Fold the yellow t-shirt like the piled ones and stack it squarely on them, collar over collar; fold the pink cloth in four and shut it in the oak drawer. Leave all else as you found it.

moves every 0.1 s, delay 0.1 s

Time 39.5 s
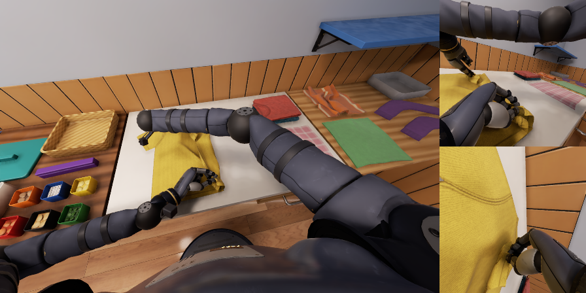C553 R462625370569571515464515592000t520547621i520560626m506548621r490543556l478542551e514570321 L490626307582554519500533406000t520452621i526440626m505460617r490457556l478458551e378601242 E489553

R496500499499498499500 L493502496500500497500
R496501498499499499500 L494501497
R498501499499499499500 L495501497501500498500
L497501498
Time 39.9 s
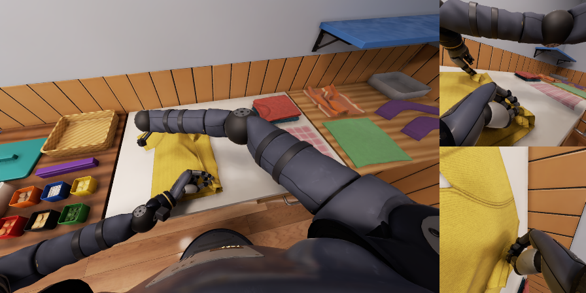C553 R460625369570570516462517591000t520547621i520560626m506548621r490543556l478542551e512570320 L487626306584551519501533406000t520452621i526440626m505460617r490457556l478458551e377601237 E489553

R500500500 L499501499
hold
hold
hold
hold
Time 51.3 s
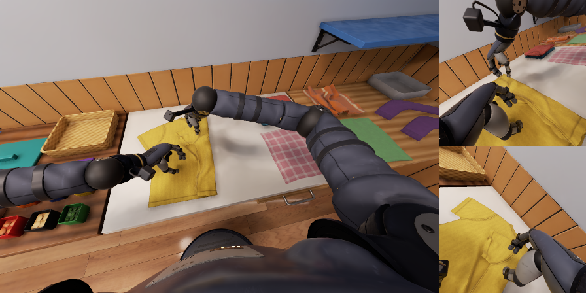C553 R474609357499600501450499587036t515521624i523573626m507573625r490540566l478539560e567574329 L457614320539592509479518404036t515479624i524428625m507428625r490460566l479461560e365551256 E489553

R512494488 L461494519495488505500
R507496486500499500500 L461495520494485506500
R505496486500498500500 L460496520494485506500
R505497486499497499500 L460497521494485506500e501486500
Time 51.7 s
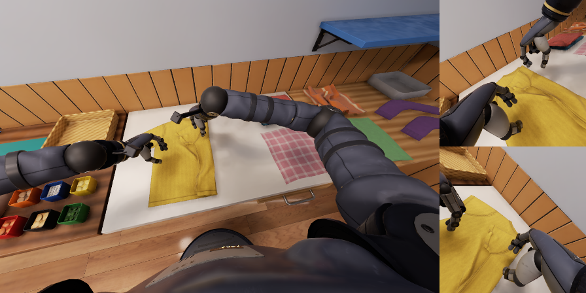C553 R478607351499600501449499586036t515521624i523573626m507573625r490540566l478539560e571574328 L440612329531595508497509400036t515478624i524428625m507428625r490460566l479461560e364546252 E489553

R505497486 L461497522494484507500e501487503
R505497485500498500500 L465497522494484507500e504490509
R505497485500498500500 L470498521494485506500
R504497486500498500500 L475497521495484506500
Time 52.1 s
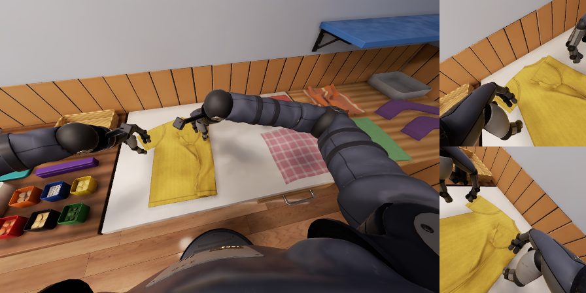C553 R480606345500600501446499584036t515521624i523573626m507573625r490540566l478539560e574573327 L424611338521598505520501402036t515478624i524428625m507428625r490460566l479461560e365542255 E489553

R504498487 L478498520496483507500
R505498487500498500500 L480499520497484507500
R505498487 L482499519498484506500
R504499488 L485499518498485505500
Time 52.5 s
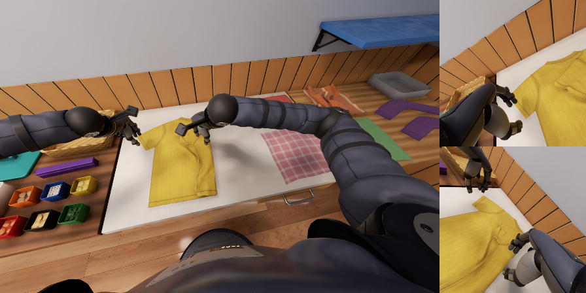C553 R482605339500600501444499583036t515521624i523573626m507573625r490540566l478539560e576574327 L415611346511599504543499410036t515478624i524428625m507428625r490460566l479461560e369540263 E489553

R503499488500499500500 L487499516498486505500e512492520
R503499489500498500500 L488499515498488505500
R504500490 L490499514498489505500
R503500491499499500500 L493500513498490504500
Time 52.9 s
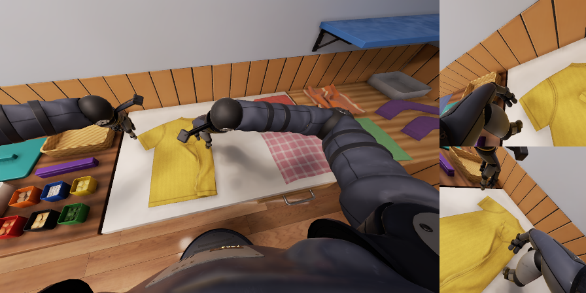C553 R484604335499600501443499582036t515521624i523573626m507573625r490540566l478539560e577574326 L409610353504600502559499419036t515478624i524428625m507428625r490460566l479461560e374537271 E489553

R502500493 L494500511499491504500
R501500495500499500500 L497500506
L499500502499498501500
hold
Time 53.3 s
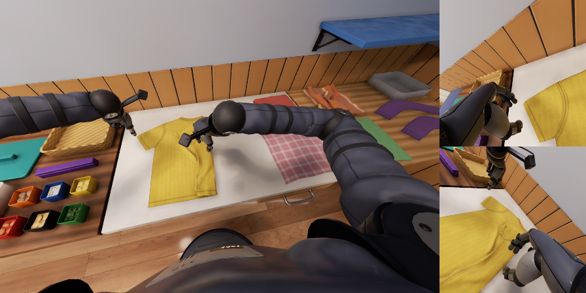C553 R484605333499600501442499581036t515521624i523573626m507573625r490540566l478539560e577574326 L407611355500600500566500425036t515478624i524428625m507428625r490460566l479461560e376537275 E489553

L500499500500500500500
R499500499t500504500i500496500m500496500 L500500500t500496500i500504500m500504500
R492501494t501510499i500494499m500495499r500500499l501500499e490498503 Lt501491499i500505499m500505499r500500499l500500499
R485502487500501500500t500503500i500496500m500497500r500500501l501500500 L500501500t500497500i500503500m500503500l501500500
R479503482t501510498i500494499m500495498r500500499l500500499 L500502501t501490498i499505499m500505499l500500499
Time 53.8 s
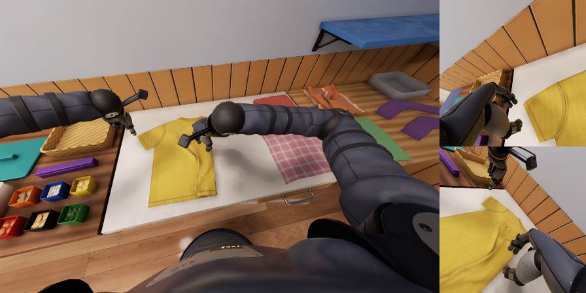C553 R482605331499600501442499581026t516527624i523568625m507569625r490540566l479539559e573574327 L407611356500600500566500425027t515473624i524432625m507432625r490460566l479461559e376537275 E489553

R476505479500501499500t499498500i500501500m500500501r500500501l500500501 L501504502t502480494i499511498m499510497r500500497l500500497
R475506477500501499500t499497501 L501504502500501500500t500503501i500499501m500499501r500500501l500500501
R473506476500502500500m500502501 L502504502i501496501m500496501r500500501l500500501
R472506475 L501504502
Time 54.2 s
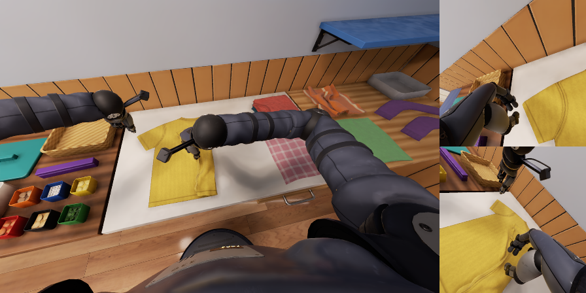C553 R472607322500600500444500583026t515526624i523568625m507568626r490540566l479539560e558578329 L408612356500600500565500424015t516465622i523436625m506436624r490460565l479461559e377538276 E489553

R472507475500501500500e461505499 L501505502
R472509476500501500500e462504497 L501505502i500499500
R473509476500502500500e463506495 L501506502
R474510477e464507492 L501507502
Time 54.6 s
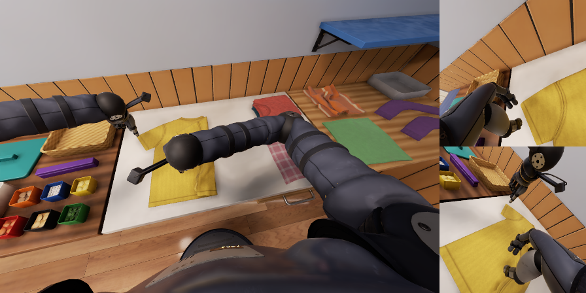C553 R460611311500600500445500584028t515525625i523569625m507568625r490540567l479539560e542580327 L408614357500600500565500424028t515475625i524432625m506432625r490460566l479461559e378539278 E489553

R475510478500502500500e467507491 L501508502500501500500
R477511480e470503492 L501508501
R479512481499501500500e473494495 L501508501
R482512484500502500500e477494495 L501508501
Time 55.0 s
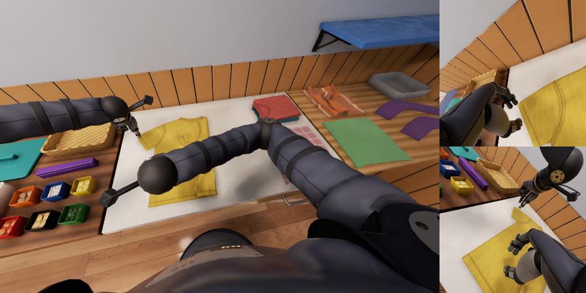C553 R450615302500600500448500585028t515525625i523569625m507568625r490540567l479539560e528580324 L409618358500600500564500424028t515475625i524432625m506432625r490460566l479461559e379541279 E489553

R484512486e480501492 L501508501
R485513487500501500500 L501508501501501500500
R487514488e486514488 L501508501
R490514491500501501500 L500509500500500500500
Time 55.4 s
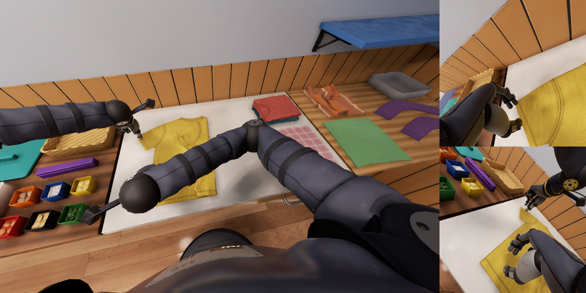C553 R443621296501600500449500586028t515525625i523569625m507568625r490540567l479539560e521583320 L409621359500600501564500423028t515475625i524432625m506432625r490460566l479461559e379543280 E489553

R493513495 L500509500
R496510497500501500500 L501509500
R499509499 L501508500
R501508500 L501508500
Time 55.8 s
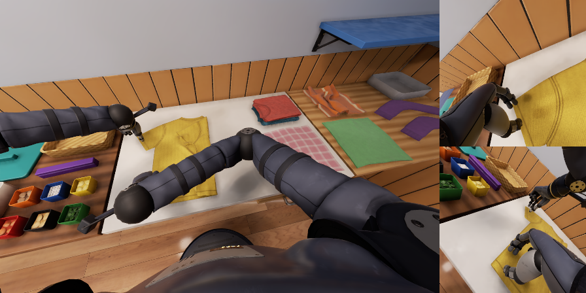C553 R440626294500600500451500587028t515525625i523569625m507568625r490540567l479539560e519586317 L409625359500600500564500423028t515475625i524432625m506432625r490460566l479461559e379545280 E489553

R501507500 L500508500
R500505500 L500507500
R500504500e503508497 L500505500
Re503508497 L500503500
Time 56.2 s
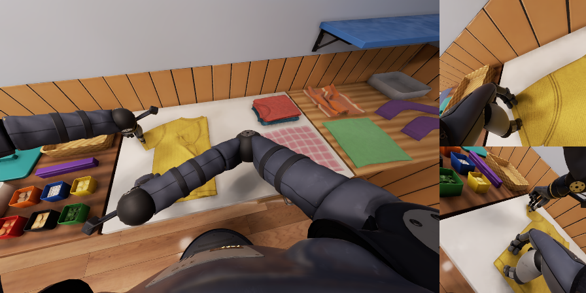C553 R440629294501600500451500587028t515525625i523569625m507568625r490540567l479539560e520588317 L409629359500600500564500423028t515475625i524432625m506432625r490460566l479461559e380547281 E489553

hold
R500500500
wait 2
R500501500 L500501500
R500503500 L500502500
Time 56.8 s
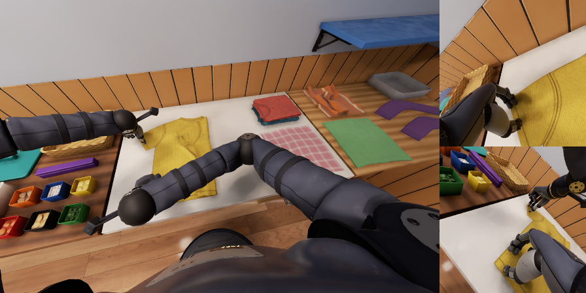C553 R440629294501600500451500587028t515525625i523569625m507568625r490540567l479539560e520589316 L409629359500600500564500423028t515475625i524432625m506432625r490460566l479461559e380547281 E489553

R500504500
R501504500 L501501500
L500502500
Rt501501500
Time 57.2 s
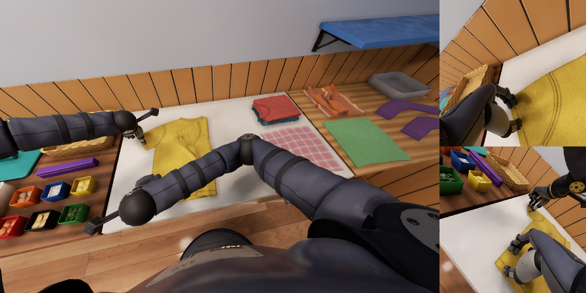C553 R440630294500600500451500587028t515525625i523569625m507568625r490540567l479539560e520590316 L409630359500600501564500423028t515475625i524432625m506432625r490460566l479461559e380547282 E489553

L500502500
L500503500
Lm500499501
hold
Rm499500500
R500504501t500502500i500498500m500498500 L500504500t500499500
Rt501509498i500497499m500496499r500500499l500500499 Lt500492498i500503499m500503499r500500499
R499504502t502518495i499493498m500492497r500500497l500500497 L501504499t501484496i499507498m500507498r500500497l500500498
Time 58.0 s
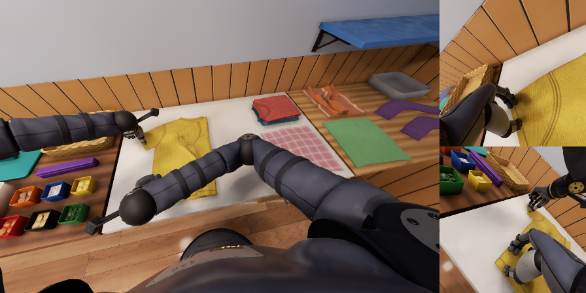C553 R440630294500600500451500587025t515527624i523567625m506567625r490540566l479539560e520590317 L409630359500600501564501423026t515473624i524432625m506433625r490460566l479461559e380548282 E489553

R499503503t503526491i499489497m499488496l501500497 Lt502477492i499511497m500511496l501500497
R499503502t502522492i499489497m499490496r500500497 L501503498t503477492i498511497m499511496r500500497
R499502502i499492498m500493498r500500497l501501497 Li499509498r500500497l501499497
R499502501t501511496i499493498m500493498r500500497 L501502498t501489496m500506498r500500497
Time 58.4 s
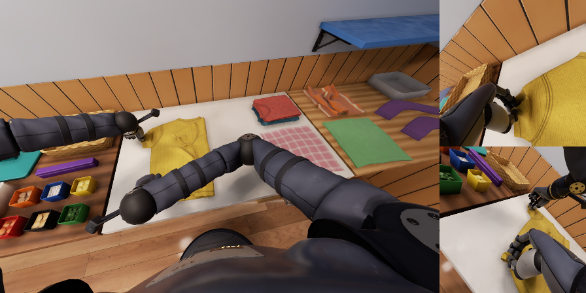C553 R440631295500600500451500587000t517545619i523560623m506559622r490540563l479539557e520590316 L410631358500600501564501423000t517455619i523441623m506442622r490460562l479461556e380548281 E489553

R499503502t501511495i499492498r500500497l500500498 L501503498t501488495i499509498m500506498r500500497l500500498
R499503502t501513495i499491498m500492497r500500497l500500498 L501503498i499510498m500507498r500500497l500500498
R499503502i499490498m500492497l500500498 L501504498t501487494i499510497m500508497l500500498
R499504503t501514494i499490497m500491497r500501497l500501498 L501504498t501486494i499511497r500499498l500499498
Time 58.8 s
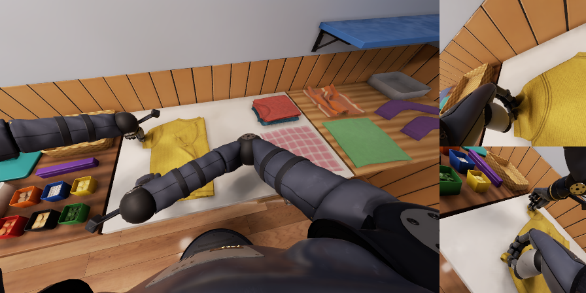C553 R439631295500600500451500587000t517545620i522559624m506557623r490540559l479540553e520590317 L410630358500600501564501423000t517455620i523442624m506444622r491460558l479460553e379548282 E489553

R499504503t501516493i499489496m499491496l500501498 L501504498t501485493i498511496m500508497l500499498
R499504503m499491496 L501504498t501484493r499499499
R499503503m499491496r500501499l500501499 L501505498i498512496m499509497r499499499l500499499
R499503503l500501499 L501504498m499509496
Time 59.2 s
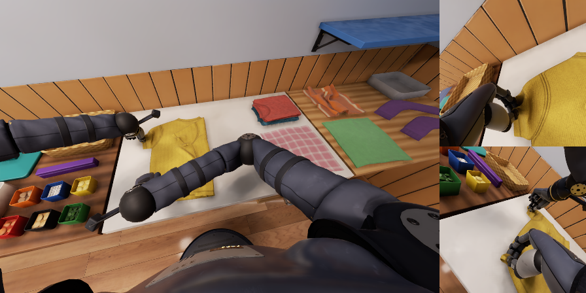C553 R439630296500600500451500587000t517544621i523558624m506555623r490541557l478541552e520590317 L410630357500600501564501423000t517455621i523442624m507444623r490459557l478459551e379548281 E489553

R499504502i499489497r499501499 Lt501483493r500499499
Rt501517492r499501499 Lt501482492i498512496m499509496r500498499
Rt501518492m500491496
R500504501r500501499 Li498513495m499510495
Rt501519492i498489496 Lt501481491
Rm500490495r500501500 Li498513495
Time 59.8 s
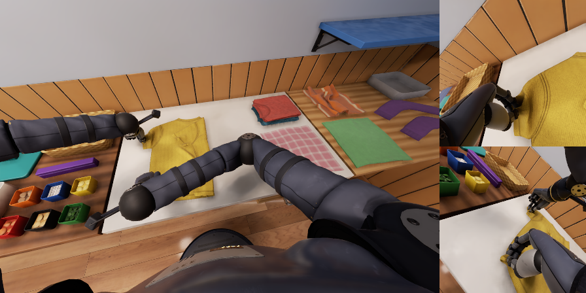C553 R439630297500600500451500587000t517544622i524557624m507555624r490543556l478542551e520590317 L411630357500600501564501423000t518455621i524442625m506446623r490457556l478458551e379548281 E489553

Rt501520491
Ri497488496
Rm498489495 Li497514495
hold
Rt501521490i498488495 Lm500510496
hold
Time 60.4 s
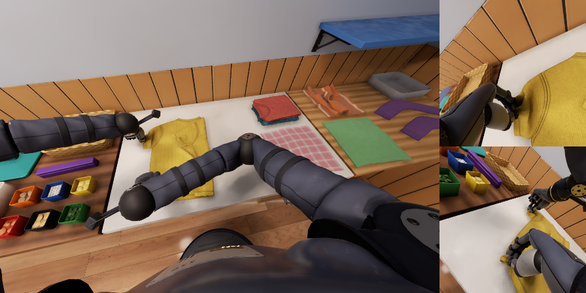C553 R438630297500600500451500587000t516544622i523556625m505554624r490543556l478542551e520590317 L411630357500600501564501423000t517455622i524443625m506446623r490457556l478458551e379548281 E489553

Lm499510495
Ri498488495 Lt501480491
hold
Lt501480490
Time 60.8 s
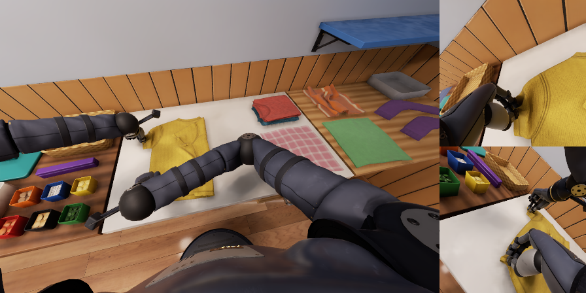C553 R438630297500600500451500587000t517544622i524556625m505553624r490543556l478542551e520590317 L411630357500600501564501423000t517455622i523443625m505447623r490457556l478458551e379548281 E489553

Lt501480490i497514494
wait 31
R500502500499499500500 L499500499498501501500
R500500501 L500495500497503503500
R501497501499499502500 L501489501498504504500
R502494501499499503500 L504484501498504505500
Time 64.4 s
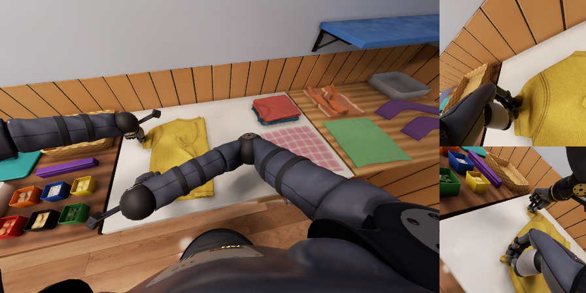C553 R439630296499600499450500587000t517545622i524556625m505553624r490543556l478542551e522589317 L411629357497600499562501421000t517455622i523443625m505448623r490457556l478458551e380546281 E489553

R503492500499499504500 L506482501498504505500
R504492500499500504500m501490495 L507482502499505505500
R504493501499500505500 L507484502499505505500
R504493501499499505500 L508485502498505505500
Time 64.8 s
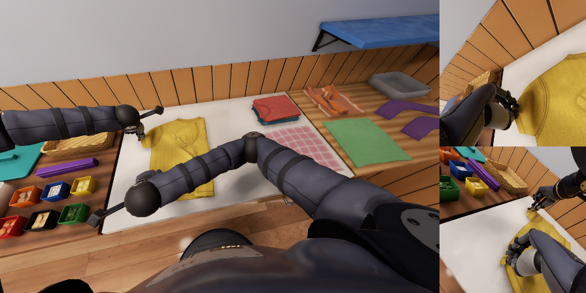C553 R440627296493600498449499586000t517545622i524556625m506553624r490543556l478542551e525590318 L413621357490599497556504417000t517455622i523443625m505448623r490457556l478458551e381542283 E489553

R504493501499499505500 L510485502498505505500e509487507
R505494501499499505500t501521490i497488495 L512485502498505505500
R506494501499499505500 L512486502498504505500
R506494501499500505500 L513487503498504505500
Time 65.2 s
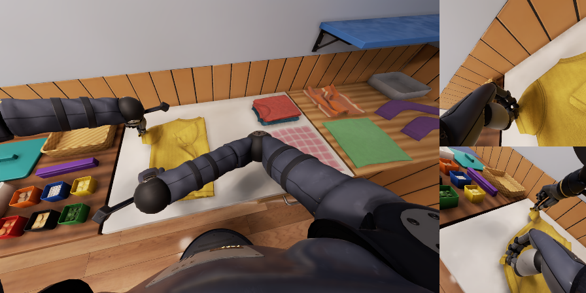C553 R441624297486599496448496585000t518545622i525556625m507553624r490543556l478542551e530590320 L417615358482598495550505413000t517455622i523443625m505448623r490457556l478458551e385537286 E489553

R506495501499500505500i496487495m498489494 L514488503498505505500
R507496501499499506500 L515489503498505505500
R507496501499499506500 L515491503498505505500
R507496501498500506500 L516492504497504505500
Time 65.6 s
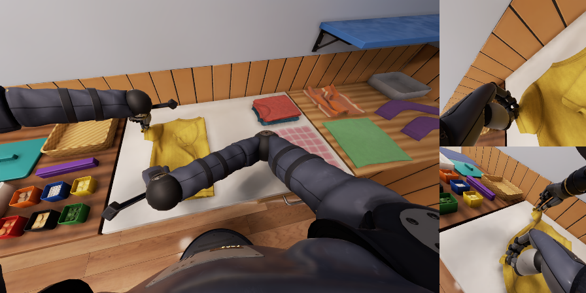C553 R444622297478597495448493585000t518545622i523556625m507553624r490543556l478542551e536592321 L423610359475597494543506410000t517455622i523443625m505448623r490457556l478458551e390535289 E489553

R507497501498499506500 L517493504497504504500
R508498502499499506500e518501503 L517493504498505504500
R508498502499500507500 L518494504498505505500e517493510
R508498502499500507500 L518495504497504505500e519493511
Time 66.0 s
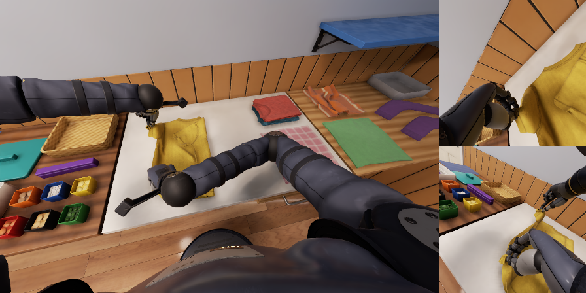C553 R447620298469595492448490585000t518545622i523556625m507553624r490543556l478542551e544592322 L430607361468594492537505407000t517455622i523443625m505448623r490457556l478458551e397532294 E489553

R508498502499499506500 L518497503497504505500e519496511
R509499501499499506500 L518499503497504505500e518499510
R508500501499499507500 L518500504497504504500e518500510
R508501501498499507500 L518501504497505504500e519500510
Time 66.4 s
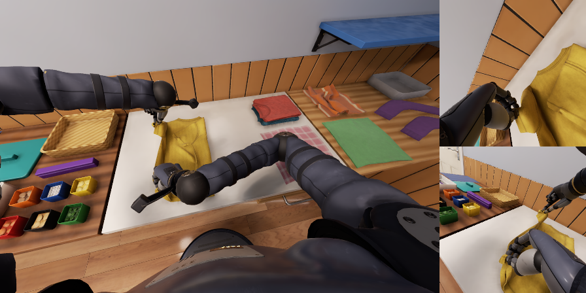C553 R450619299460591491448486585000t518545622i523556625m507553624r490543556l478542551e553594321 L437605362461591490531503405000t517455622i523443625m505448623r490457556l478458551e405531298 E489553

R508501502498500507500 L518502503497505505500
R508502502499500508500 L518503503497504505500
R508502501499499508500 L517505503497504504500
R508503501498499507500 L516506504497504504500
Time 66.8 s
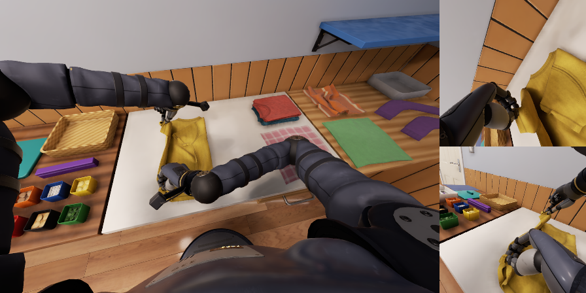C553 R453620299451586489450482585000t518545622i523556625m507553624r490543556l478542551e562597319 L444607364454588489524500403000t517455622i523443625m505448623r490457556l478458551e413532302 E489553

R507503502499500507500 L516506503497504504500e516509508
R507504501499500508500 L515507503497504505500e514515508
R507504501499499508500 L514509503497505505500e515515508
R506505501498499508500 L514511503497504504500
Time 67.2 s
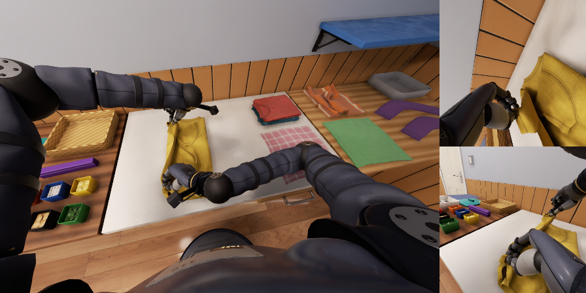C553 R455621300442580486451479585000t518545622i523556625m507553624r490543556l478542551e572600315 L451609365447584487519497402000t517455622i523443625m505448623r490457556l478458551e419537306 E489553

R506505501498500508500 L513511503497504504500
R506505501499500508500 L512512502496504505500
R505505501499500508500 L511512502496504505500
R504506501499500508500 L510513501496504504500
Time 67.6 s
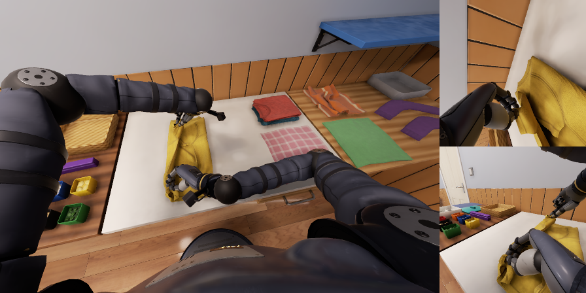C553 R458623300433573484453475585000t518545622i523557625m507553624r490543556l478542551e580603309 L456614367441580486513493401000t517455622i523443625m505448623r490457556l478458551e427541308 E489553

R504507501499499508500i498486494 L508514501496504504500
R504507501499499508500e514505487 L507514501497504504500
R503507501498500508500 L506514501496504504500e511514503
R503507500498500508500m498489494 L505514501496504504500e508520503
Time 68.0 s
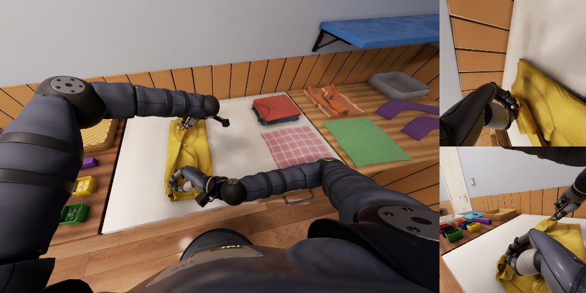C553 R459625301425564483455471585000t518545622i525556625m507553624r490543556l478542551e585606303 L459620367435575485508488401000t517455622i523443625m505448623r490457556l478458551e432546309 E489553

R502507500499500509500 L503516501496503504500e505523502
R501507500499500508500e506509487 L502515500497503504500e505522501
R501505499499500505500t501521490e504507488 L501509500498502503500e502514500
Re502504491
